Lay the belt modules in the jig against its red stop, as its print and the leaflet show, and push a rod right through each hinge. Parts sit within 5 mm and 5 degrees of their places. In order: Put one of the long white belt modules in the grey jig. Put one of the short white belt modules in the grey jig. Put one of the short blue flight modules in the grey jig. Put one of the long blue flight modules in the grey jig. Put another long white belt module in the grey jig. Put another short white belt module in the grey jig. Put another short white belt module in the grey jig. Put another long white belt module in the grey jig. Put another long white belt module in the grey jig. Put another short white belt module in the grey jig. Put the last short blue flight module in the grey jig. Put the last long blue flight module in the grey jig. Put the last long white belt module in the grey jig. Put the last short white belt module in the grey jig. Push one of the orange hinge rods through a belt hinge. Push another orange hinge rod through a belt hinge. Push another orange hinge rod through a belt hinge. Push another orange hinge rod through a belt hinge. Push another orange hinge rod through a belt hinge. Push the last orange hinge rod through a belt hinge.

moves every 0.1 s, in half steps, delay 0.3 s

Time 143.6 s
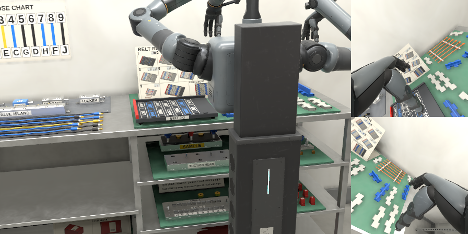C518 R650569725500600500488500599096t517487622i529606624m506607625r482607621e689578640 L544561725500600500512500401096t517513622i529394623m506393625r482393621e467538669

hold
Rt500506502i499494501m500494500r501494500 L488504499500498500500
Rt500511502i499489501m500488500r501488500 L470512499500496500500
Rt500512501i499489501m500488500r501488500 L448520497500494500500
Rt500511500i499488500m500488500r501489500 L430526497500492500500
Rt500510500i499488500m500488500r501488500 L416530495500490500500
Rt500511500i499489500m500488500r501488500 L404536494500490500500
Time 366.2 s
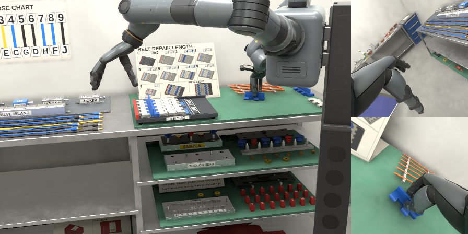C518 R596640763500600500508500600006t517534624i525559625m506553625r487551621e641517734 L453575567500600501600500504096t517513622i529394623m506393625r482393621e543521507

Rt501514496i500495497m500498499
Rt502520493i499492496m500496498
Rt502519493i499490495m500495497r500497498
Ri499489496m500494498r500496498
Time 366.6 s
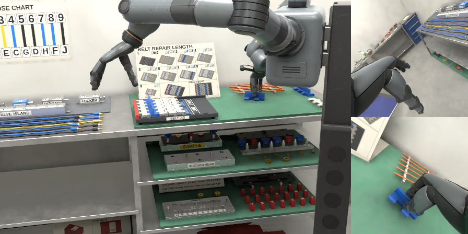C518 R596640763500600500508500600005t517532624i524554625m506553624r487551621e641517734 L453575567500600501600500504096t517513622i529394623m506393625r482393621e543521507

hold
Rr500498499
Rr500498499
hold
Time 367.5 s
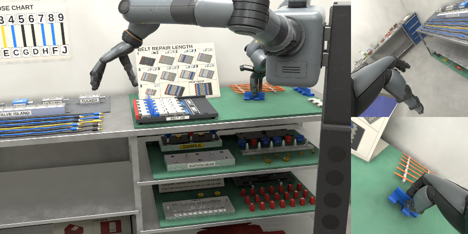C518 R596640763500600500508500600001t517536623i524554625m506552624r487549621e641517734 L453575567500600501600500504096t517513622i529394623m506393625r482393621e543521507

R500480500
R500458500
R494438497500502500500
R482428496500506500500
R448444493500516500500
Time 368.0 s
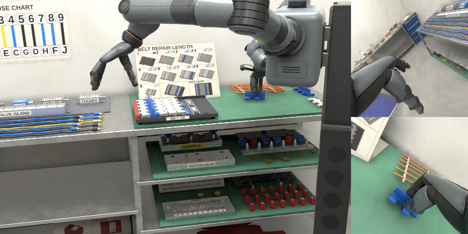C518 R596639763500600500508500600001t517536623i524554625m506552624r487549621e641516733 L453575567500600501600500504096t517513622i529394623m506393625r482393621e543521507

R413468489498526500500
R395490487498530500500
R389500487500532500500
R391502481500534500500
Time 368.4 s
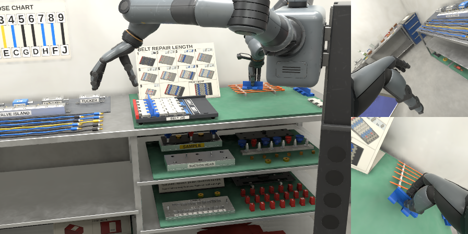C518 R591625762500600501514499599001t517536623i524554625m506552624r487549621e644510728 L453575566500600501600500504096t517513622i529394623m506393625r482393621e543521507

R392500475500536500500
R397500463502536500500m500494497e404586530
R404502454502538500500
R413502443500538500500
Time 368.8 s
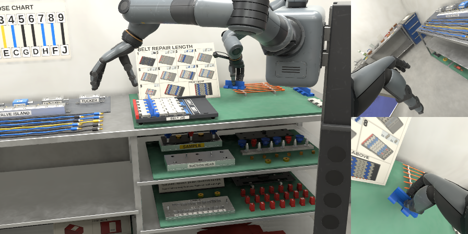C518 R567624759500600500538500593001t517536623i524554625m506552624r487549621e632528740 L453575567500600501600500504096t517513622i529394623m506393625r482393621e543521507

R425502430500536500500
R436502415500536500500e407546486
R445502406500538500500e406524480
R458500401500536500500e414508477
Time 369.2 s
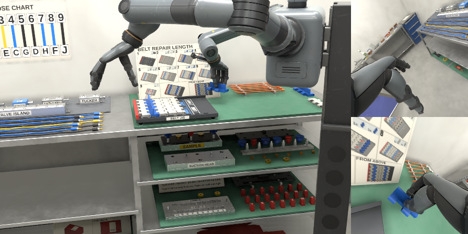C518 R546624750501600501562499578001t517536623i524554625m506552624r487549621e611545744 L453575567500600501600500504096t517513622i529394623m506393625r482393621e543521507

R464500396500534500500e418496474
R469502394500534500500e423492470
R470502398500534500500e427492466
R469504412500528500500e435494465
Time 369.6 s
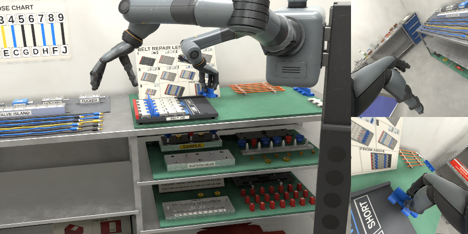C518 R534625730501600501581499558001t517536623i524554625m506552624r487549621e591551740 L453575567500600501600500504096t517513622i529394623m506393625r482393621e543521507

R463506430500522500500e439488464
R462508456498512500500e449488467
R464508478e461490472
R481506492498502502500e481494486
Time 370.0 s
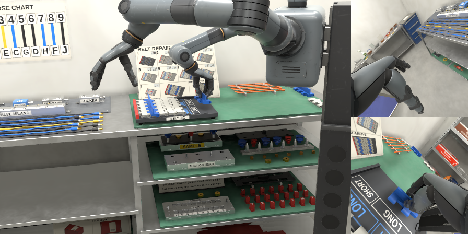C518 R527625708502600502593498537001t517536623i524554625m506552624r487549621e575550733 L453575567500600501600500504096t517513622i529394623m506393625r482393621e543521507

R494502499
R502498502500500500500
hold
hold
